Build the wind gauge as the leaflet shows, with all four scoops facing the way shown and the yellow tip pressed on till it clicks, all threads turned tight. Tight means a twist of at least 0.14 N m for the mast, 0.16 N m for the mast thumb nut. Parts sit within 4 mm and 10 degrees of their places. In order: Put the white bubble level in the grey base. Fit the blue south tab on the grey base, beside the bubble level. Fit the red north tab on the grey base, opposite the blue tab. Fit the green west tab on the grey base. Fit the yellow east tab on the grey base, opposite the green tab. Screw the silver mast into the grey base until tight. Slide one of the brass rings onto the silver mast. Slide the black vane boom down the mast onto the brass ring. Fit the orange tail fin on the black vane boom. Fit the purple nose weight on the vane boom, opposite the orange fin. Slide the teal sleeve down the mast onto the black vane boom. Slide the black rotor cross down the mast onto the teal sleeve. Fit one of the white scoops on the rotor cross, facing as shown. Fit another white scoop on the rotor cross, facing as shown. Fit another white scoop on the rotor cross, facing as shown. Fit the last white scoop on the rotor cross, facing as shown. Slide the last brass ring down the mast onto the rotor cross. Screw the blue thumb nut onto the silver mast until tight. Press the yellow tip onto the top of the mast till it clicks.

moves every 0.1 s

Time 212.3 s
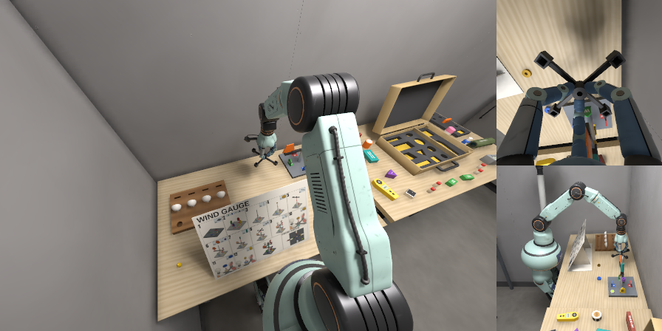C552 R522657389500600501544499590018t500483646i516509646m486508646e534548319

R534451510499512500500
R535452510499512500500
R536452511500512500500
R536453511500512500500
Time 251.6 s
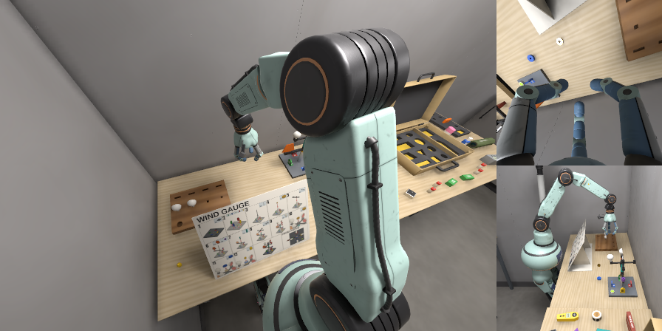C552 R502634363517598505420511559040t500472646i524514647m476514646e525528294

R500500500
hold
R495502499499496500500
R485506497498488500500
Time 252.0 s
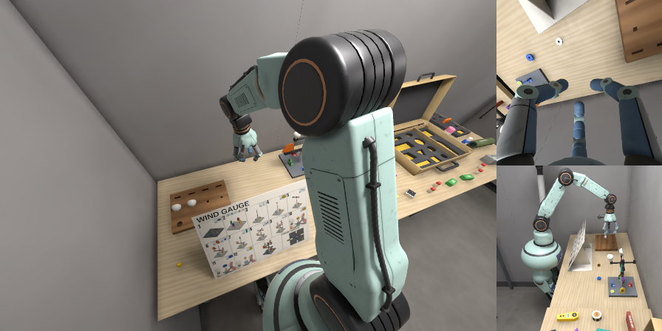C552 R501634363517598504419512557040t500472646i524514647m476514646e525528294

R473510493496478501500
R463513489493469501500
R458516486491463501500
R456516483489460502500
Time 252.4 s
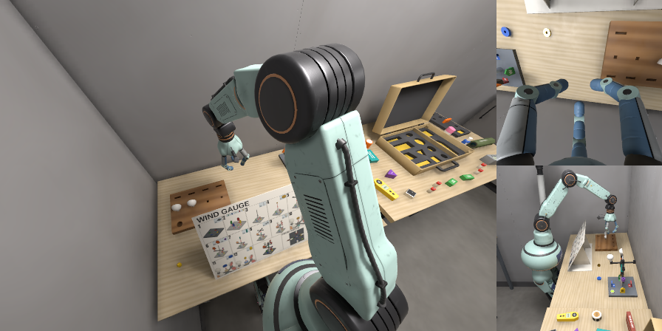C552 R483640357515599501401514508040t500472646i524514647m476514646e518532296

R457515483488459502500
R458515484487459503500
R459514485487459505500
R460514486487459506500
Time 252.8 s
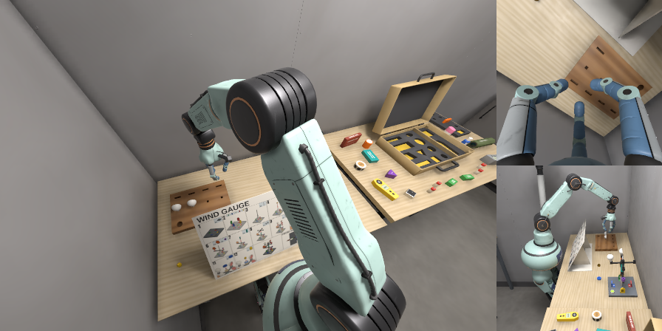C552 R467646350513599492412507453040t500472646i524514647m476514646e508540299

R461514486487460506500
R462515486487460507500
R463517485487460509500
R463519483487460510500
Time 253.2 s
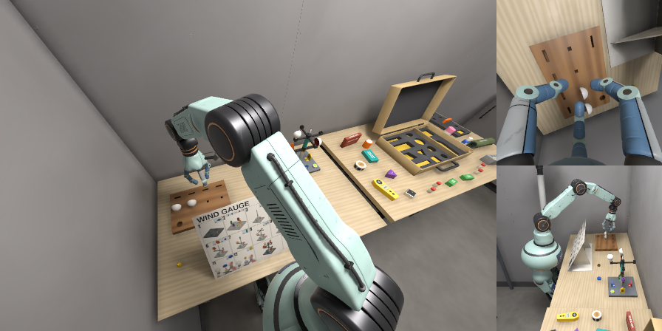C552 R450652344511597479455486412040t500472646i524514647m476514646e497551302

R464522483488461511500
R465525482489462512500
R472526484492467511500
R480527486495472509500
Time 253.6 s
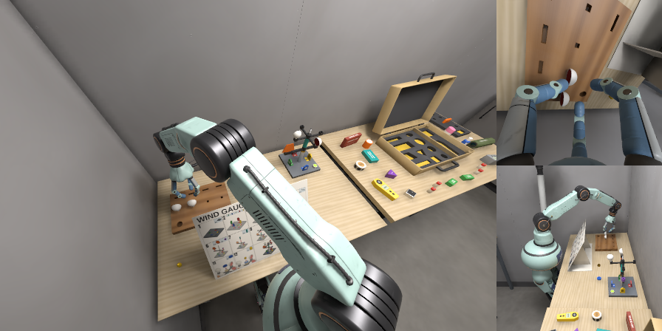C552 R434664335511595470517468407040t500472646i524514647m476514646e487565304

R490524490497481506500
R497518494498491503500
R501510497
R501504499500500501500
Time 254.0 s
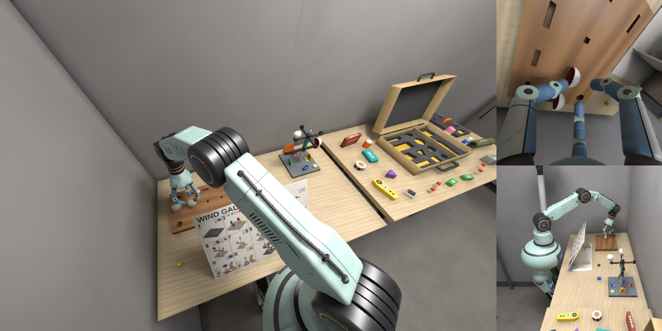C552 R433671332511594469531467411040t500472646i524514647m476514646e484570304

hold
hold
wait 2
R501507498
R502514495
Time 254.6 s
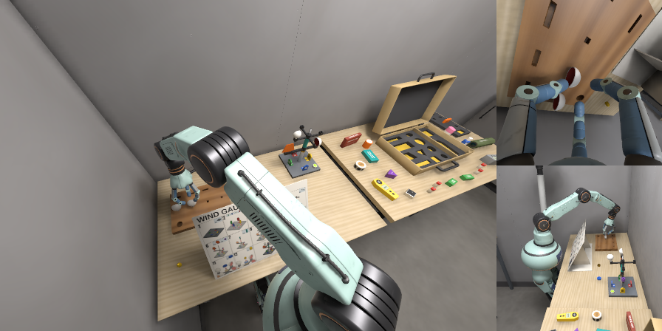C552 R433671333510595469531467411040t500472646i524514647m476514646e484570304

R503518493
R502517494
R502514495
R501511497
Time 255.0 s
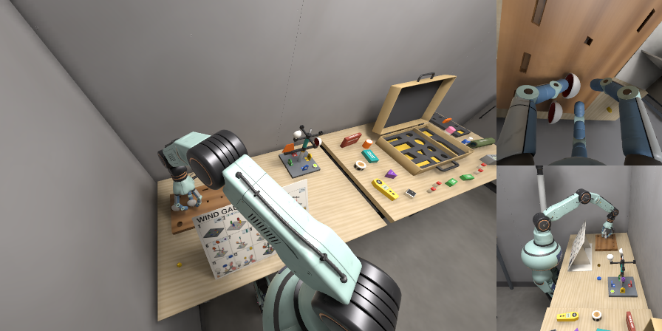C552 R434679330510594469531467411040t500472646i524514647m476514646e483572304

hold
hold
R500500500
hold
Rt500504500i495497500m503498500
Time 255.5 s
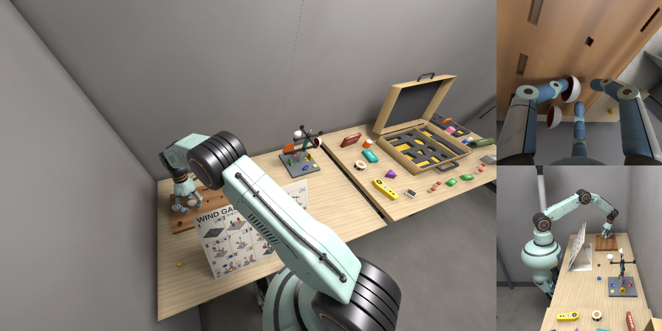C552 R434681329510594469531467411040t500472646i524514647m476514646e483573304

hold
Rt500504501i495497500m503498501
Rt500504500i495497499m503498500
Rt500505500i495497500m504498500
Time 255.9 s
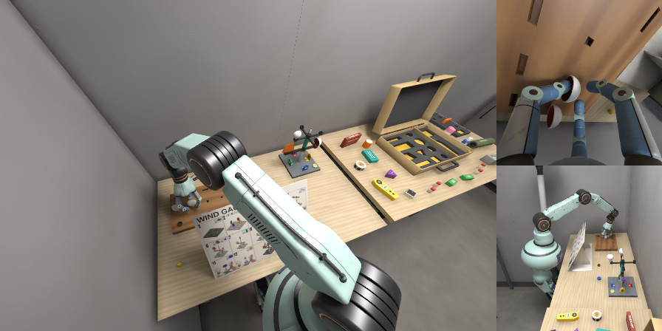C552 R434681329510594469531467411028t500478647i518510646m479512647e483573304

Rt500506500i496497500m504497500
Rt500505500i496497500m504498500
Rt500505500i495497500m504498500
Rt500505500m504498500
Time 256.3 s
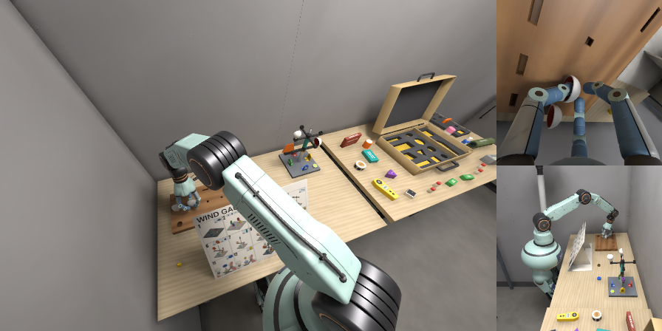C552 R434681329510595469531467411016t500485647i512507647m484509647e483573304

Rt500505500i495498500m504497500
Rt500505500i495497500m504497500
Rt500505500i495497500m504497500
Rt500505500i495497500m505498500
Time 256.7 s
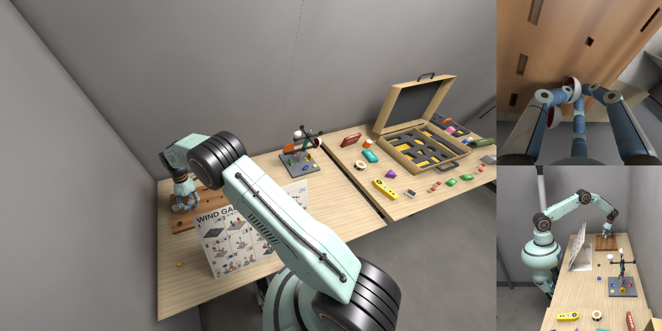C552 R434681329510594469531467411006t500490647i508506648m488506647e483573304

Rt500500499i500499499m505498500
Rt500503498i496496497m503498498
Rt500506497i491494495m506496496
Rt500510495i488492493m508494494
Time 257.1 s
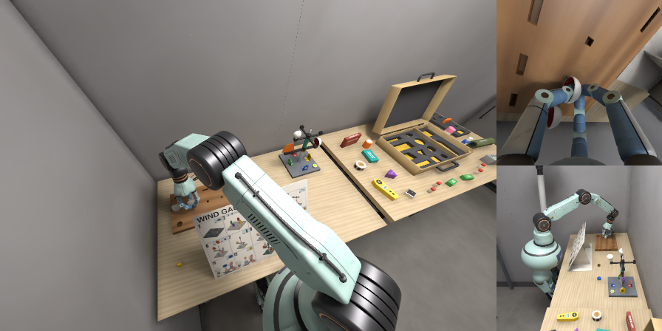C552 R434681329510594469531467411003t500491647i507505647m491506646e483573304

Rt500510495i488492492m509494494
hold
Ri489491493
Ri490491493m508494495
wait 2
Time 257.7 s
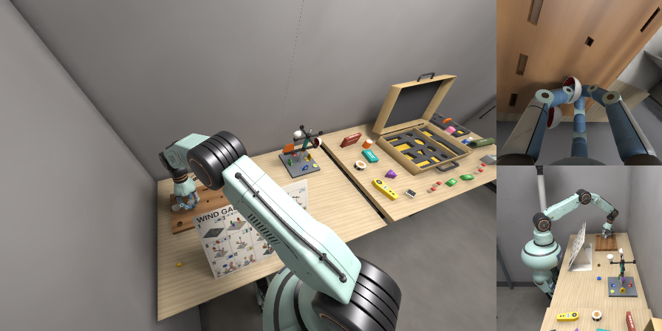C552 R434681329510594469531467411002t500491646i506505647m491505646e483573304

R500491500
R500482500
R503475501500502499500
R509471503501505498500
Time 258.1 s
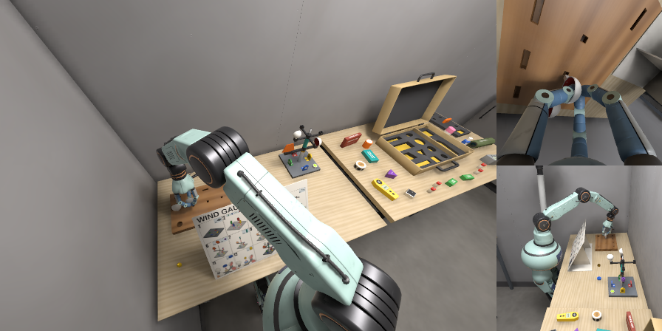C552 R434674329510594469529467410002t500491646i506505647m491505646e485569303

R522467509501512498500
R535465515502519498500i490490493m508493495
R544468520502524497500
R548472522502528497500
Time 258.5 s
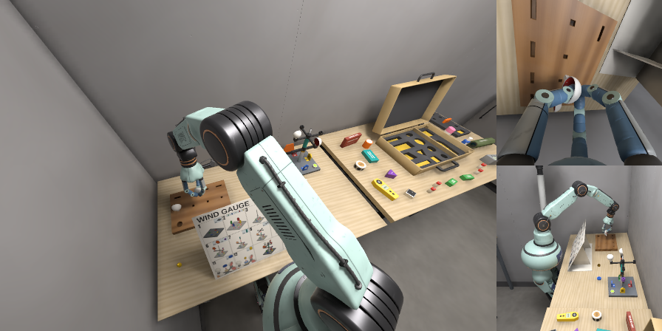C552 R448660335505595470504469405002t500491646i506505647m491505646e496553303

R550475524503531497500
R551476525504533497500
R550477526504535498500
R550478527503537499500
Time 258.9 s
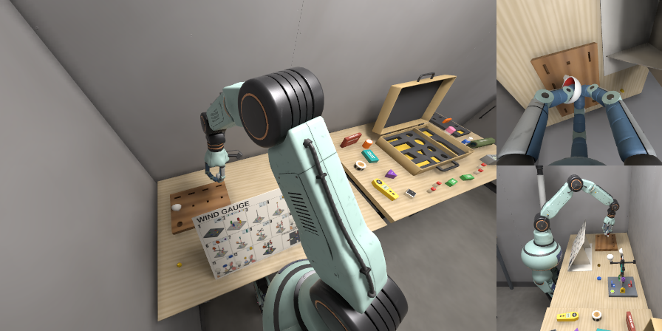C552 R470649347493597475455475414002t500491646i506505647m491505646e514540303

R548478527503536499500
R549477527503537500500
R548477526503536500500
R549477527503536500500i491490493m507493495
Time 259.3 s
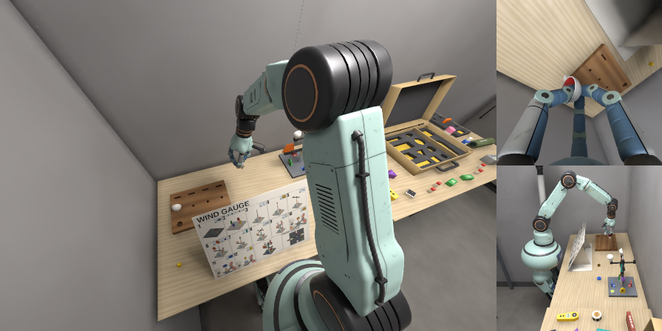C552 R491639359482597486416477450002t500491646i506505647m491505646e529531300

R548477527503535501500
R549477527503534502500
R549478527503533502500
R550479527503532502500
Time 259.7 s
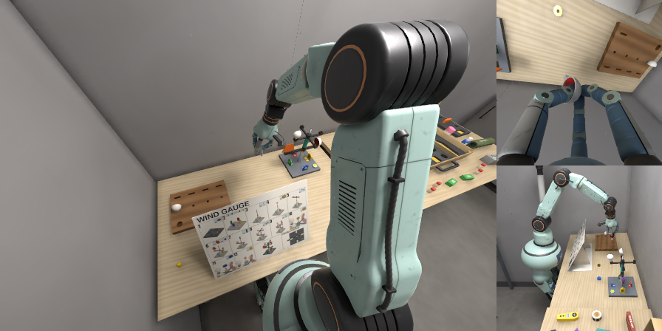C552 R512629371475597502403475498002t500491646i506505647m491505646e540526296

R549480526502530503500
R550482526502529503500
R550483526502528503500
R550483526502526503500
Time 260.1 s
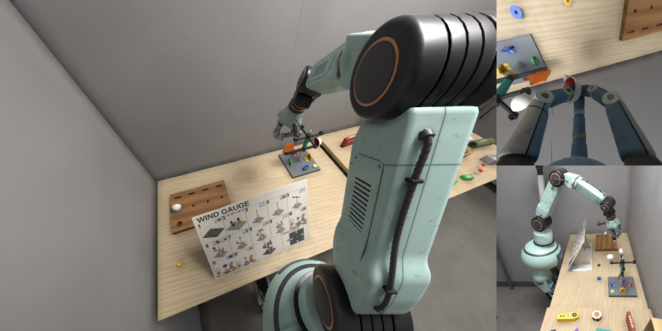C552 R532622382474596514411471535002t500491646i506505647m491505646e548525295

R552485526502525503500
R552487526503524503500
R552490526503523503500
R552493526502522503500
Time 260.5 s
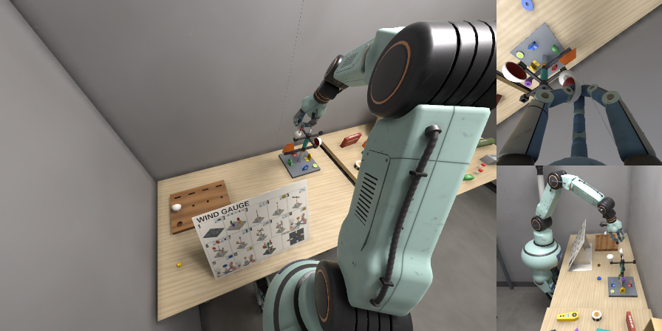C552 R555615394476593527432465564002t500491646i506505647m491505646e556527298

R552496527502520503500
R552500527502519503500
R550507526501518503500i491489493m506493495
R546515524501516503500
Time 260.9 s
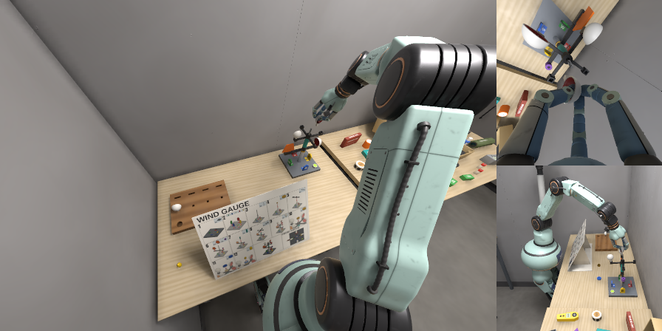C552 R581615407481592535459460582002t500491646i506505647m491505646e565535306

R534522517500512502500
R522525510500510501500
R510522504500506500500
R502516500500503500500
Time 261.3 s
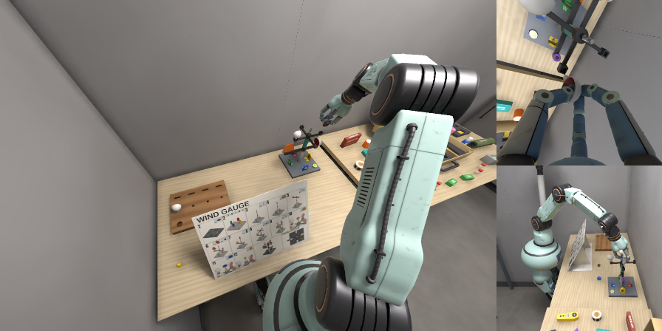C552 R591624412484591537472460587002t500491646i506504647m491505646e571542312

R500509499500501500500
hold
hold
hold
hold
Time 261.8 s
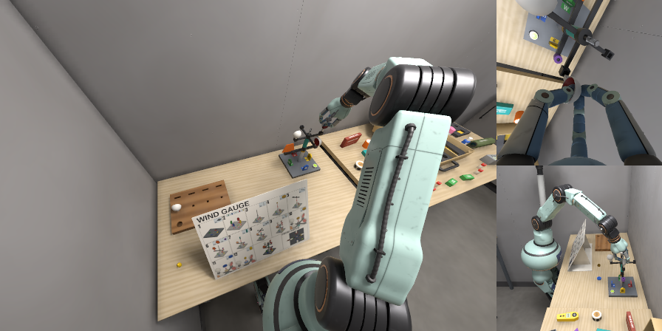C552 R591627412485591537473460588002t500491646i506504647m491505646e571542312

R498500500501499499500i492489493m505493496
R496500498502499497500
R495501497503498495500
R496501498
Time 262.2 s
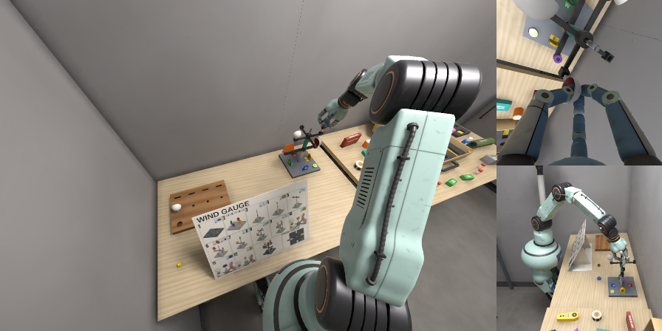C552 R590627412488591540469458586002t500491646i506504647m491505646e569540311

R499502499
R501504500500500500500
R501506500
R500506500
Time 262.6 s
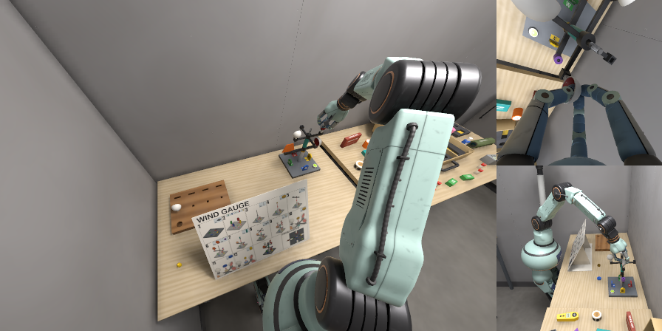C552 R590629411488591540469458586002t500491646i506504647m491505646e569540311

R500505500
R500504500
R500504500
R501504500500500501500
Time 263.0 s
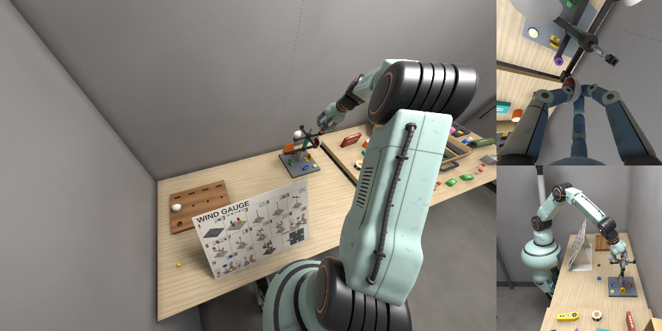C552 R590631412488591540469458585002t500491646i506504647m491505646e569541311

R502504500501500503500
R502502500501500503500
hold
hold
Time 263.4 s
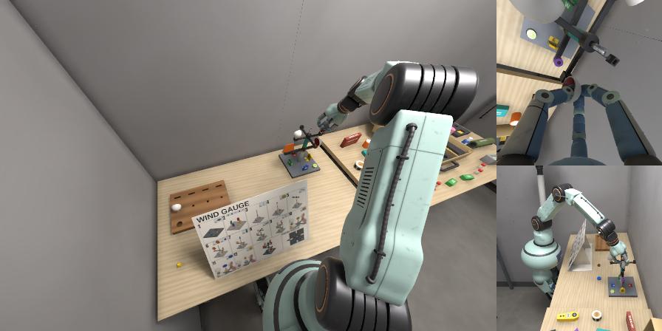C552 R591632412485590541471456585002t500491646i506504647m491505646e570542312

R500500496500506500500
R502500493500512500500
R502500491500515500500
R501500491500515500500
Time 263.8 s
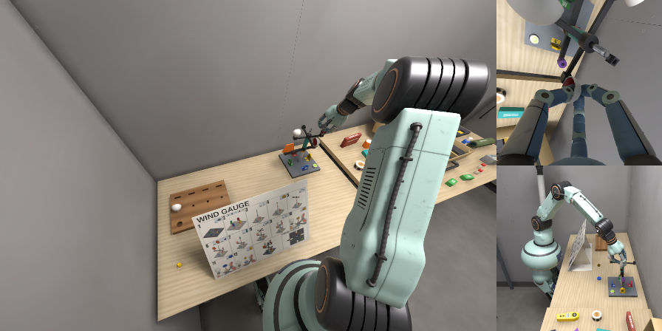C552 R591632409492590543486456589002t500491646i506504647m491505646e568539309

R500499491500515499500
R500500491500516500500
R500500491500515500500
R500500491500515500500
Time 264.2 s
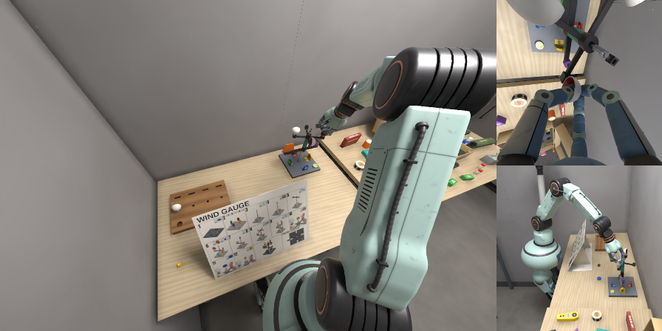C552 R592632405501590544504456590002t500491646i506504647m491505646e565535306

R499499492500515500500
R498500491500515500500t501510495m504492496
R498500491500515500500
R497500492499515500500
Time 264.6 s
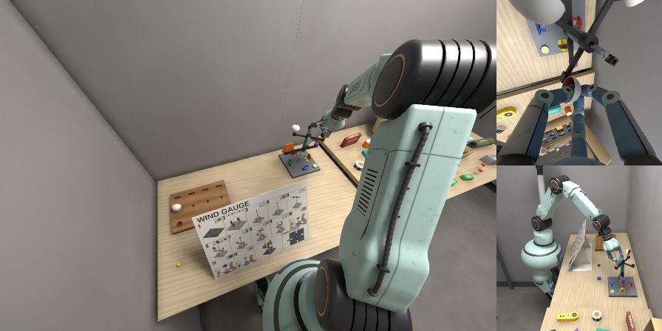C552 R592632401511590542525456586002t500491646i506504647m491504646e562532303

R497500492499515500500
R496500492500516500500
R495500492500516500500
R496500492500515500500
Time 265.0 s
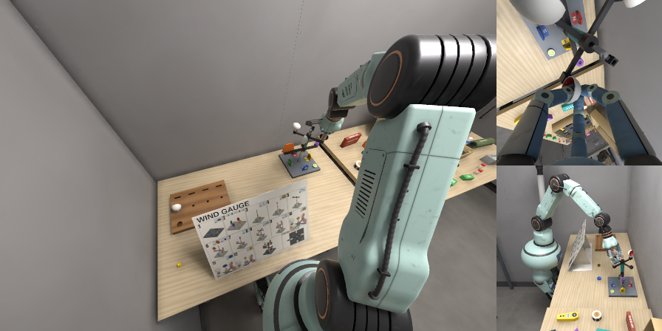C552 R590632397522590538546457577002t500491646i506504647m490504646e559530302

R495500493500515500500
R495500493500515500500
R494500493500515500500
R493500494500516500500
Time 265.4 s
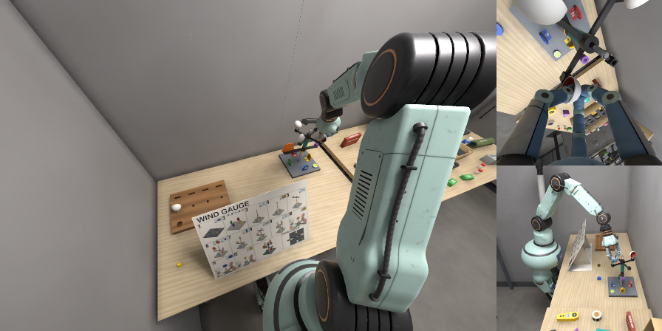C552 R588632394530590532563457565002t500491646i506504647m490504646e556530302

R493500494500516500500
R493500495500515500500
R493500495500515500500
R493500495500515500500
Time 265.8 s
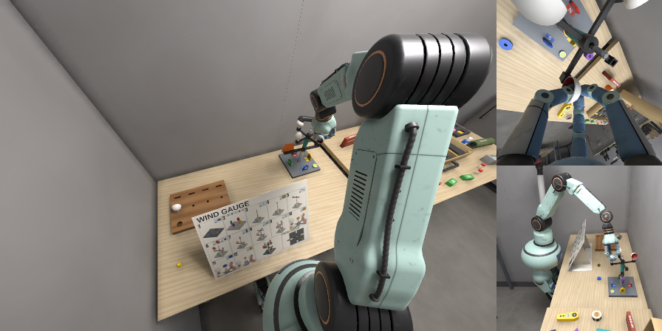C552 R585632391536590524576456548002t500491646i506504647m490504646e553530303

R493500496500515500500
R493500496499513500500
R494500497499511500500
R495500498500510500500
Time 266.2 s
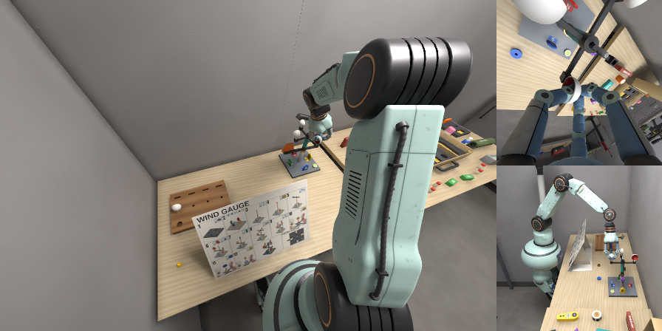C552 R582632389540590516584457533002t500491646i506504647m490504646e551531304

R497500499
hold
R500500500500500500500
hold
Rt501508496i493493495m503495497
Rt500503499i498497499m501498499
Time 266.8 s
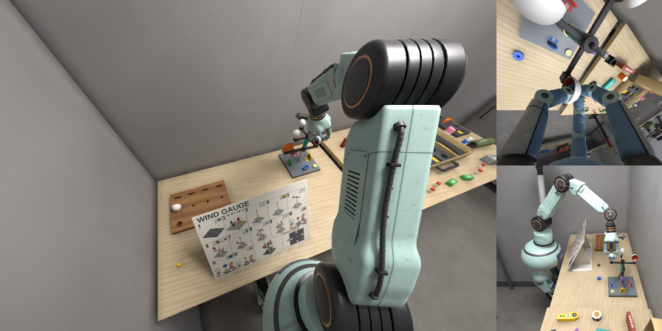C552 R582632389541590515585457531003t500491646i506504647m490505646e550532305

Rt500499500i501500500m499500500
Rt500497500i503501500m497501500
Rt500495500i504502500m496502500
Rt500483499i517509499m484509500
